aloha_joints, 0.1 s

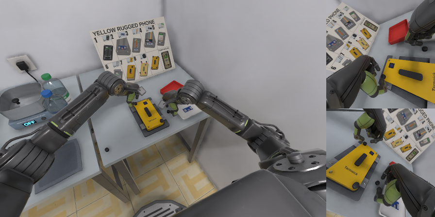R joints 25 42 -28 117 31 -82 33, 480 -230 27, 1 -1 -100, 100 10 1, 15, tips 17 26 106, 17 68 107, 6 43 74, -10 40 66, -22 39 59. L joints 65 3 -67 68 45 -63 21, 580 -93 41, 1 0 -100, -78 62 -1, 14, tips 17 -27 107, 17 -68 108, 6 -43 74, -10 -40 66, -21 -39 59. Torso joints 362. Base. Head -23 49. Camera 95 -32 538, 60 -26 -76, -39 -92 0
[1.131, 0.059, -1.165, 1.193, 0.788, -1.108, 0.360, 0.14, 0.017, -0.027, 0.107, 0.017, -0.068, 0.108, 0.006, -0.043, 0.074, -0.010, -0.040, 0.066, -0.021, -0.039, 0.059, 0.442, 0.733, -0.488, 2.046, 0.544, -1.431, 0.579, 0.16, 0.017, 0.026, 0.106, 0.017, 0.068, 0.107, 0.006, 0.043, 0.074, -0.010, 0.040, 0.066, -0.022, 0.039, 0.059, 0.362, 0.000, 0.000, 0.000, -0.403, 0.854]

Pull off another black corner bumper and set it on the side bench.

[1.124, 0.059, -1.162, 1.180, 0.804, -1.098, 0.339, 0.14, 0.017, -0.026, 0.106, 0.018, -0.068, 0.107, 0.006, -0.043, 0.074, -0.010, -0.041, 0.065, -0.021, -0.039, 0.059, 0.442, 0.733, -0.488, 2.045, 0.544, -1.430, 0.579, 0.16, 0.017, 0.025, 0.106, 0.017, 0.068, 0.107, 0.006, 0.043, 0.074, -0.010, 0.041, 0.065, -0.021, 0.039, 0.060, 0.362, 0.000, 0.000, 0.000, -0.403, 0.854]
